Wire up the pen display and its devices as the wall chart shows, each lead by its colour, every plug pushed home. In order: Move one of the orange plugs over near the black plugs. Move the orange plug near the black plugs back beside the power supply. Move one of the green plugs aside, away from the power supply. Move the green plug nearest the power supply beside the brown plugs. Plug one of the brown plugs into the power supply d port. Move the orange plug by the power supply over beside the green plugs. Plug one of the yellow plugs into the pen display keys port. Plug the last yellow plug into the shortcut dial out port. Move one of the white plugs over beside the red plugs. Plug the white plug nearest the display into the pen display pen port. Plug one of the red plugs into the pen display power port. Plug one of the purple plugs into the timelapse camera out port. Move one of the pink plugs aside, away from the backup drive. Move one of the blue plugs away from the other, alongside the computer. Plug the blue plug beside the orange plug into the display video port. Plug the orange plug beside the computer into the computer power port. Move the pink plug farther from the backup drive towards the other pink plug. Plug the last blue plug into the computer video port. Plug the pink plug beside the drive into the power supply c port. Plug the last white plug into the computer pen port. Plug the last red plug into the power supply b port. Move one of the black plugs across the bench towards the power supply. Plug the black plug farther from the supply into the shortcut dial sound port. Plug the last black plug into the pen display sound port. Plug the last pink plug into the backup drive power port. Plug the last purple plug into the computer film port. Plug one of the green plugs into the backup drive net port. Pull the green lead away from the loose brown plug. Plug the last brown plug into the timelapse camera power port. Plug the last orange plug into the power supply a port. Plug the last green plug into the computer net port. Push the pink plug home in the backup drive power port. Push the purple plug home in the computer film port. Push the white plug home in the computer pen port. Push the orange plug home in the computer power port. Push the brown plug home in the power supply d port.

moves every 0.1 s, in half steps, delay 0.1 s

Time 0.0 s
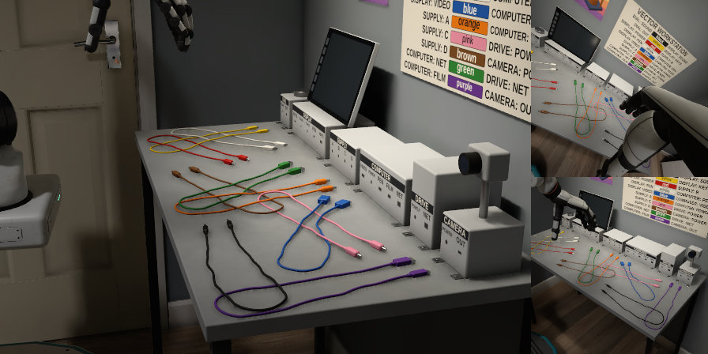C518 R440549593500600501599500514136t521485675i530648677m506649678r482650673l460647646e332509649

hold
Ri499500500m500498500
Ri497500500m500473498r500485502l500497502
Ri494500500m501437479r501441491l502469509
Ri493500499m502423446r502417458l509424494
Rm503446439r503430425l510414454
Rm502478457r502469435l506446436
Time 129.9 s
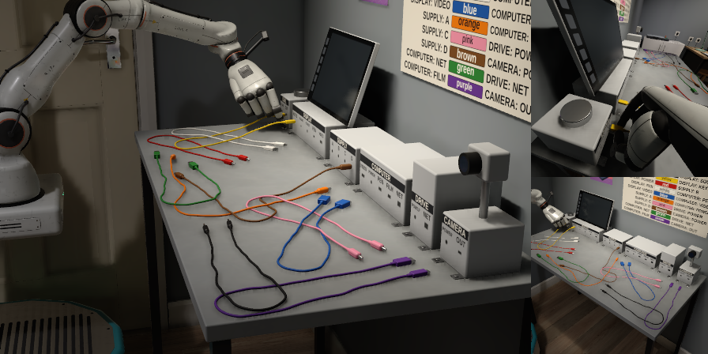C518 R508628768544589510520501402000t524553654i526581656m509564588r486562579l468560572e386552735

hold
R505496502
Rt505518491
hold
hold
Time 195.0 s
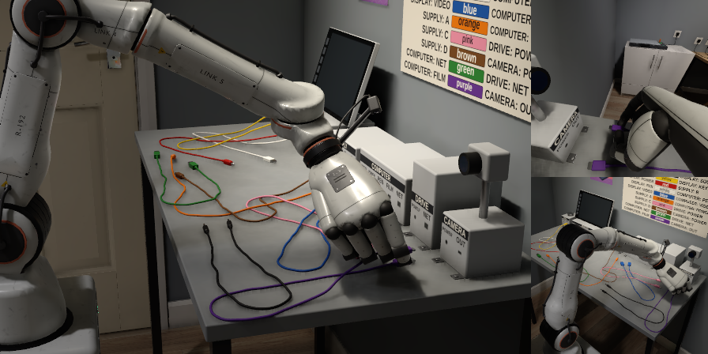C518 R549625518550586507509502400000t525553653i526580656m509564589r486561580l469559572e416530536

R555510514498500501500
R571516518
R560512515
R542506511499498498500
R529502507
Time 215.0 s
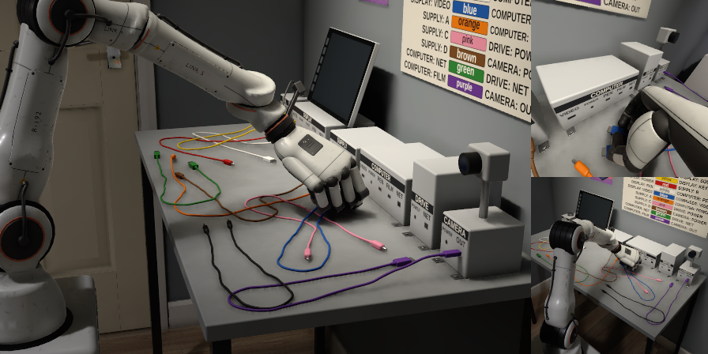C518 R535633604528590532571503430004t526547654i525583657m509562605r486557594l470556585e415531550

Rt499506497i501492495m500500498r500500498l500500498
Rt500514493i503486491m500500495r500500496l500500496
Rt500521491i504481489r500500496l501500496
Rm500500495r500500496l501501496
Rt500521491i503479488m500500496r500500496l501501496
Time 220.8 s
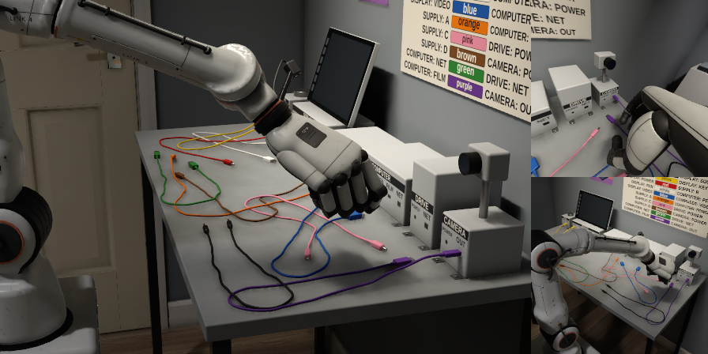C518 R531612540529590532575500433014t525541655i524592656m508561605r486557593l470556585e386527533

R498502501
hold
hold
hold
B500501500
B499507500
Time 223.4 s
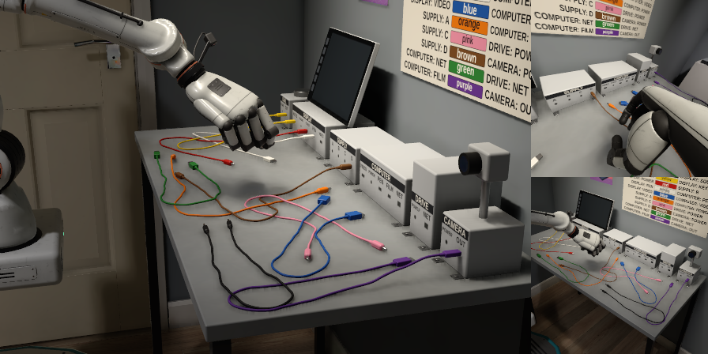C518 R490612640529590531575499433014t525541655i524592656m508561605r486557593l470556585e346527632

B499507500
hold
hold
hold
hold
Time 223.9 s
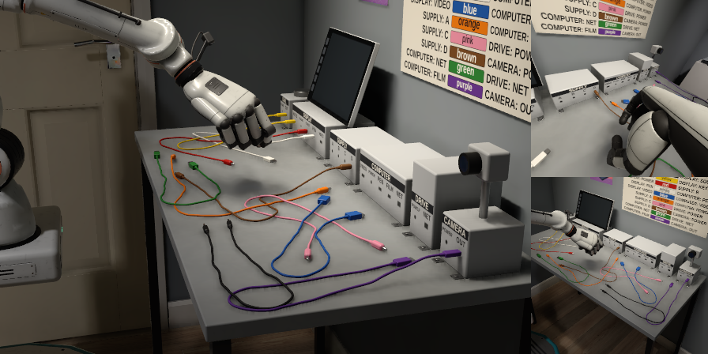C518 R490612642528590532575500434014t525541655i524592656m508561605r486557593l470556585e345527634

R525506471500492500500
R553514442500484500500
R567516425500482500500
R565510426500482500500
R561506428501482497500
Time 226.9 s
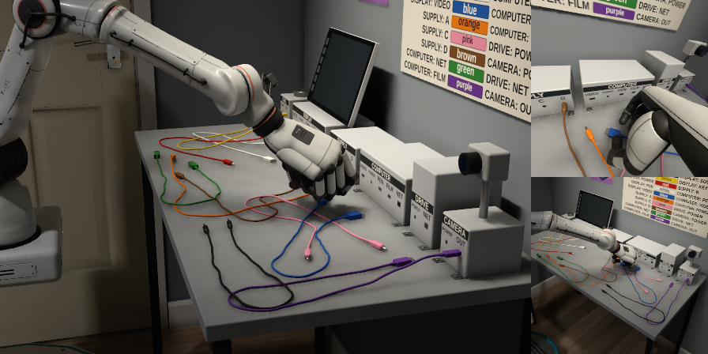C518 R527630611516591538590502457014t525541655i524592656m508561605r486557593l470556585e392538622

R499520503
R498516501
R498510501
hold
hold
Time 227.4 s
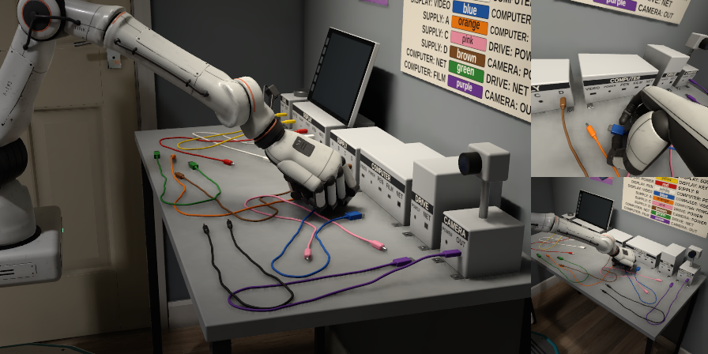C518 R527635611517591538590502456014t525541655i525591656m508561605r486557593l470556585e393538622

Rt499504500i500496501
hold
Rt499504500i500496501
Rt500503500i500495500
hold
Rt500502500i500495500
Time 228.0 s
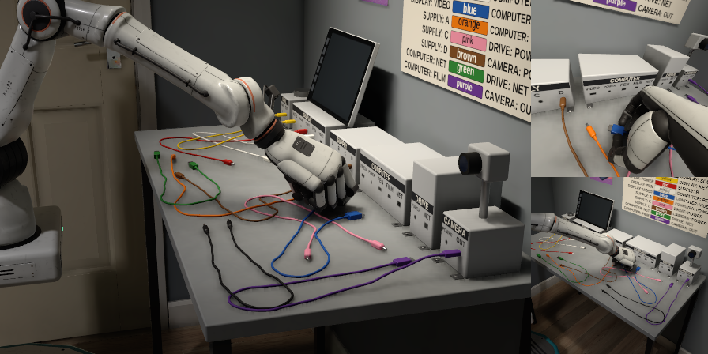C518 R527635611517591538590502456006t524546654i525586656m508561605r486557593l470556585e393538622

Rt500500499i500499500
Rt501508496i502491496m500501498r500500497l500500498
Rt502516493i503485492m501500495r500500496l501500496
Rt502519491i503482490r500500496
Rt502518492m500500495r500500496l501501496
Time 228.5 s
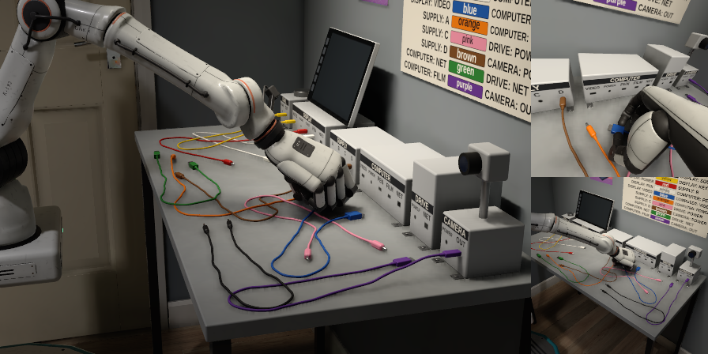C518 R527635611517591538590502456003t525548653i526584655m509561601r486557590l470556582e393538622

Rt502519491i504481490m500500495r500500496l501501496
Rr500501496
Rm500500496r500501496l500501497
Rm500500496r500501496l500501497
hold
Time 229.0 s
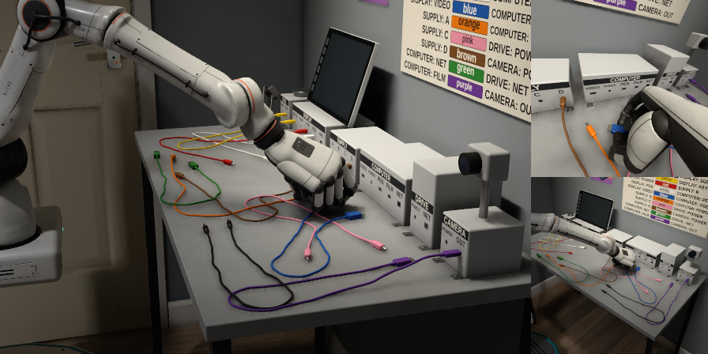C518 R527635611517591538590502456003t525548653i528584656m509561594r486558584l470557576e393538622

R491484514501494502500t502519492m500501497r499501497l500501497
R482460535501482502500
R474450553500472500500m500502498r499502498l500501498
R467464565500466500500
R464476572502462499500
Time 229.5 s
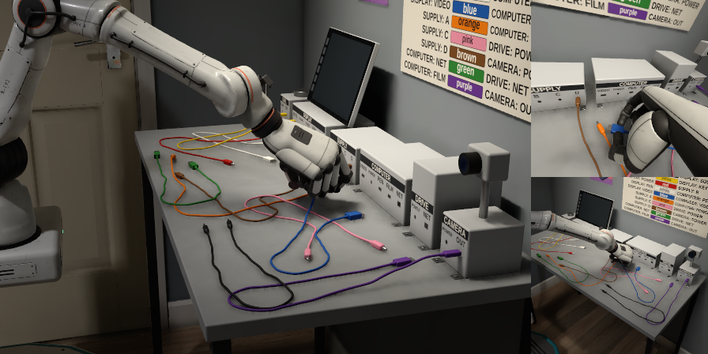C518 R523628619511591540595502470004t525549654i528584656m509563590r486559580l469559573e389536624

R464480572503462501500i502480489m500501499r500502499
R461480580503466501500
R460482590503476501500
R457486598503494501500
R457492601501512502500t503518491i495483490l500501500
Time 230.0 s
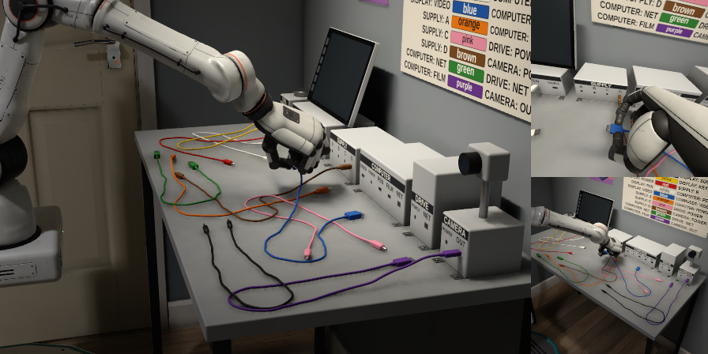C518 R512624641500591542600502497004t525548654i535583656m509564589r486561580l469559572e382532629

R463494591501520502500t503519490i495482489
R468496576502522499500t503520490i496481489
R474498566500522500500t503519491
R474498562500522500500i502481489
R478498555500518500500
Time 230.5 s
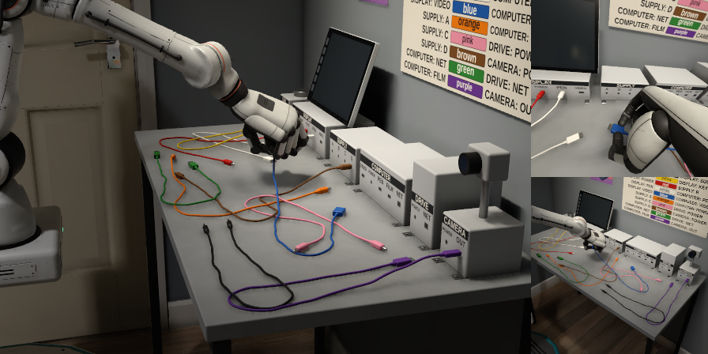C518 R503623663508591542597502477005t526548654i525584656m509564589r486561579l469560572e368529635

R479498550501516502500
R481498549501518502500
R487498534500512500500
R494498514
Rt503519491
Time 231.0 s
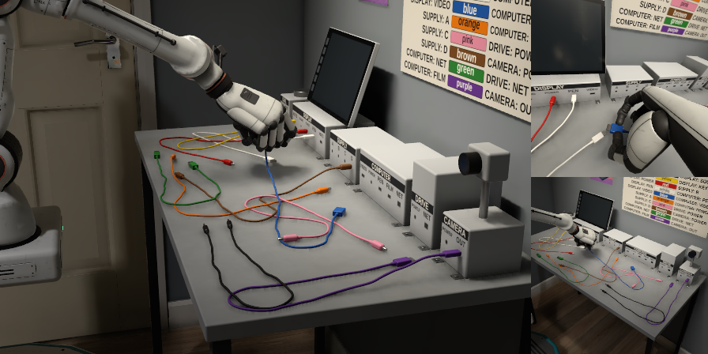C518 R499623675513591540593502464004t526549654i532583656m509564589r486561579l469560572e364528637

Rt503514493i497485491m500500499r500501499l500500499
Rt502510496i496489494m500500498r499501498
Rt502507497i497491495
Rt502508497i500492496m500500499l501500500
R501498497m500500501r500500501
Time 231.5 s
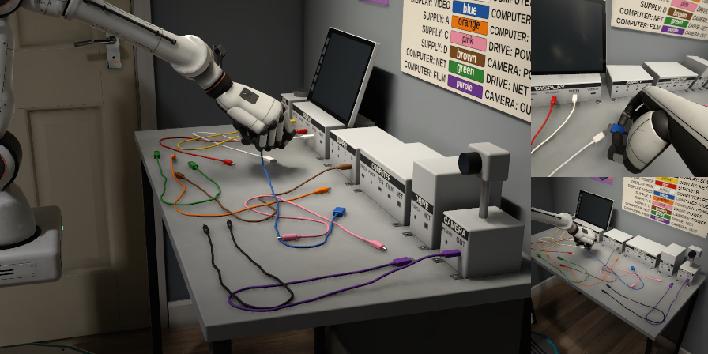C518 R499623675513591540593503464005t527548654i525583656m509564587r485562578l468560571e365528637

R501498497500502500500
hold
hold
R498496505500512500500
R502494512500524500500
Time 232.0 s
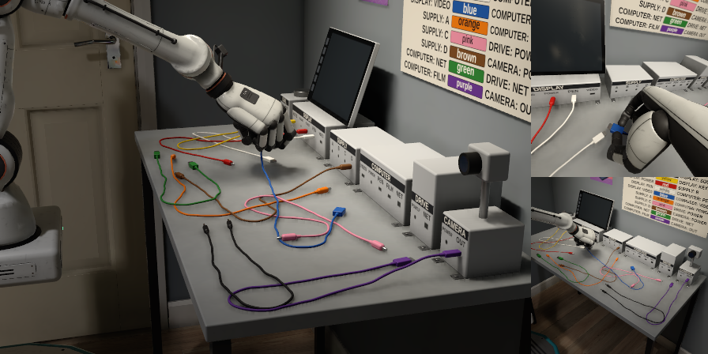C518 R499623675513591540593503462005t527548654i525583656m509564588r485562579l468560571e365528637

R504490516500530500500t500510496l501499501
R506490515500534500500t500512495i502489495
R507490517499536498500t501514494i503487494
R507492517497536499500t502516493i503485492
R508494519498536501500t502518492i503483491
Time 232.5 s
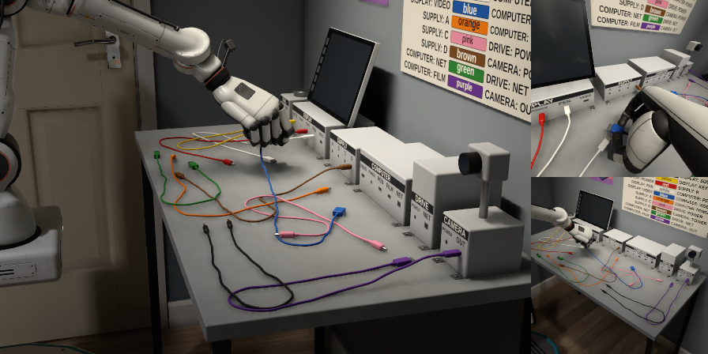C518 R501621679525590535577503437005t527548654i526583656m509564588r485562579l469559572e367528640

R506498520500536500500t502520490i503481489
R505498518500536500500
R505498518500538500500
R506500520500536500500
R506504520500536500500
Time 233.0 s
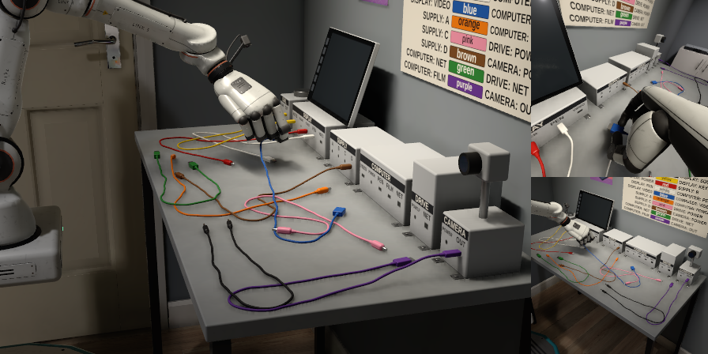C518 R504621683535590524551503414005t527548654i525583656m509564588r485562579l469559572e376531648

R507506517500536500500
R507508517501536502500
R508508519501534502500
R507508517500534500500
R503508514500526500500
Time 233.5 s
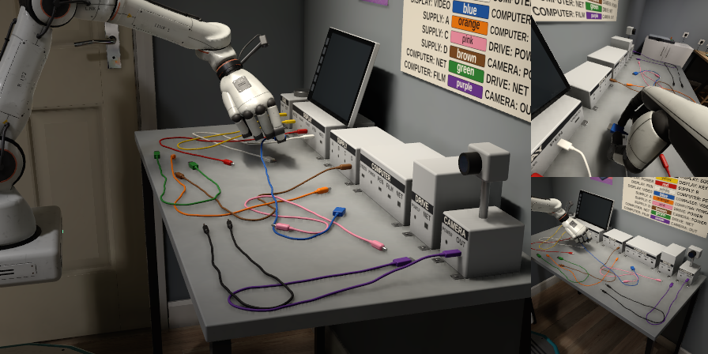C518 R506622687541591512520504402005t527548654i525583656m509564588r485562579l469559572e387538658

R501504506500512500500
hold
Rt500518491i503483490
Rt500514494i503487493m500500499r500500498l500501499
Rt500509496i502491495r500501498
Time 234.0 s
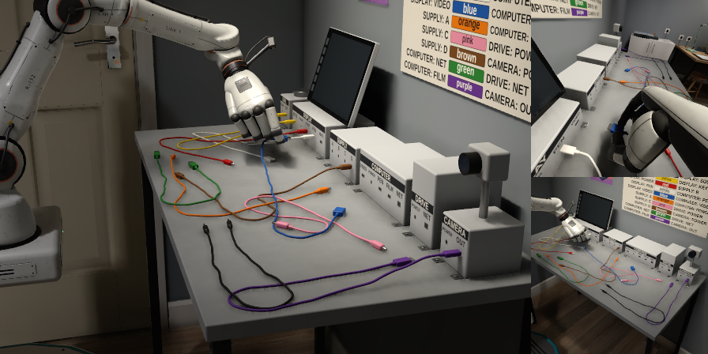C518 R507623689542591508511504401005t527548654i525583656m509564588r485562579l469559572e389540660

Rt500508497i502492496r500500499
Ri501492496m500500501
R514502501500496500500
R550508509500488500500
R572512511500486500500
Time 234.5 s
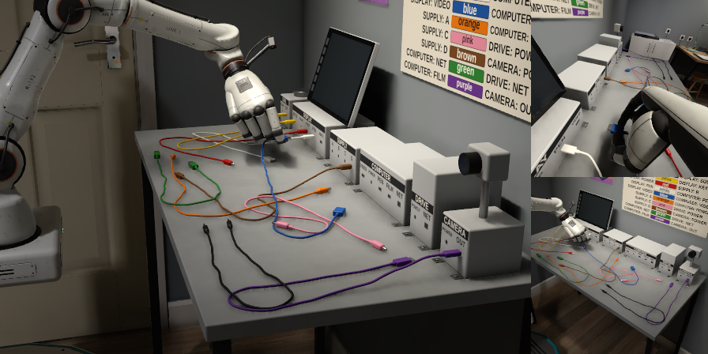C518 R510624690541591509514504401005t526548654i526584656m509564588r486562578l468560571e392542661

R561512508500488500500t500509496i501491495r500500501l501499501
R542506507502490499500t500511495i502489494
R530502504501492497500t501514494i503487493
R519500501501494497500t501516493i503485492
R507500501t501515493
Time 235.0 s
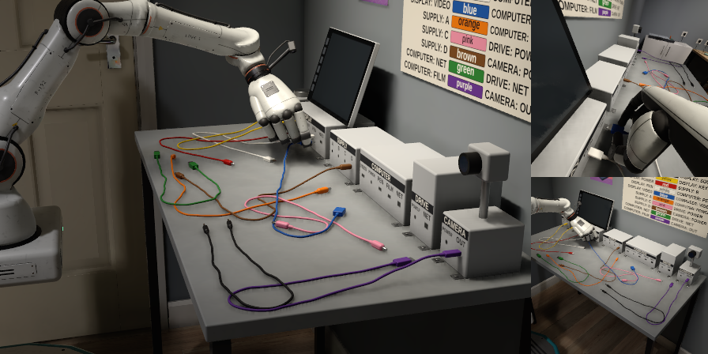C518 R523627692540591513523503403005t525548654i526584656m509564588r486561579l468559572e400547663

Rt501513494i502487493r500500499
Rt501508497i502491496m500500499l500501499
hold
Rm500499500l501500500
Rm500500501
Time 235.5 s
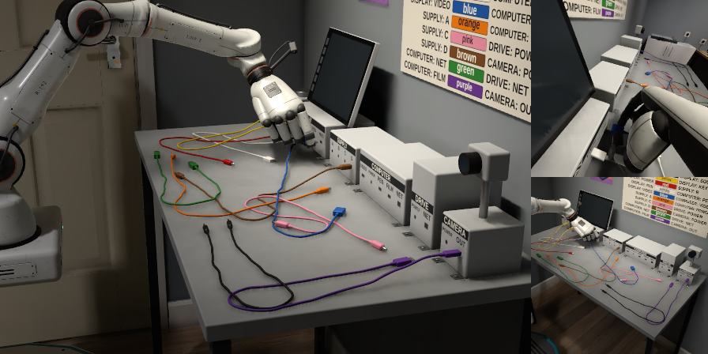C518 R524627693540591513524504403005t525548654i526584656m509564588r486561579l468560571e399547663

hold
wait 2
R504498498
R506498499
R508500498
R505498497
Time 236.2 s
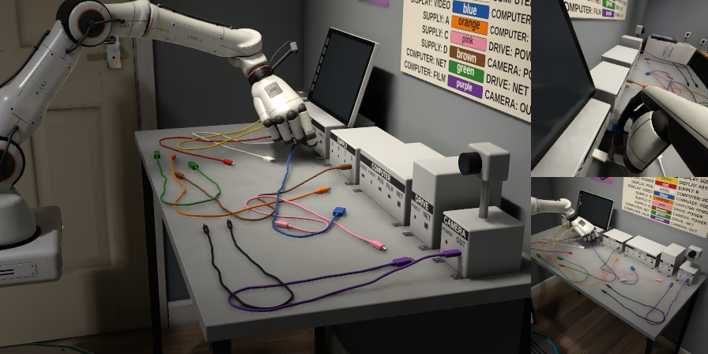C518 R525627693540591513524504403005t525548654i526584656m509564589r486561579l469559571e400548663

R504498498
hold
hold
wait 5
R504498498
R507498501
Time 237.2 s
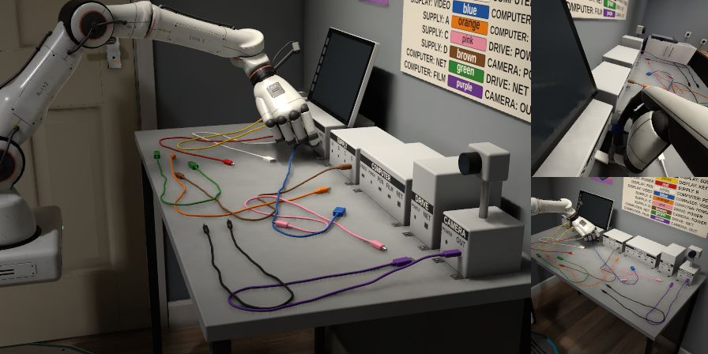C518 R526627693540591513524504403005t525548654i526584656m509564589r486561579l469559571e401548663

hold
R502498499i501490495
Rt502511496i502488494
Rt502513494i502486492
Rt503516493i503483491r499500500
